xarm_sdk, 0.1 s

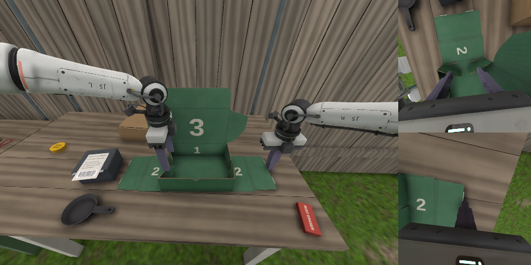R 505 -287 18, 0 -3 -100, 1 -100 3, 0. L 481 122 87, 2 0 -100, 100 1 2, 77. Base. Camera 154 1 471, 78 1 -62, 2 -100 0
right.set_servo_cartesian([504.6, -286.9, 17.6, 178.3, -0.2, 0.8])
right.set_gripper_position(0)
left.set_servo_cartesian([480.7, 122.1, 87.4, 179.0, 0.2, 90.7])
left.set_gripper_position(514)
base.move(0.0, 0.0, 0.0)

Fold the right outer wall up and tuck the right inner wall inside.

right.set_servo_cartesian([505.5, -279.2, 28.2, 182.2, -0.1, 1.0])
left.set_servo_cartesian([478.9, 124.8, 74.7, 180.0, 0.0, 90.6])
left.set_gripper_position(525)
base.move(-0.1, 0.0, 0.0)
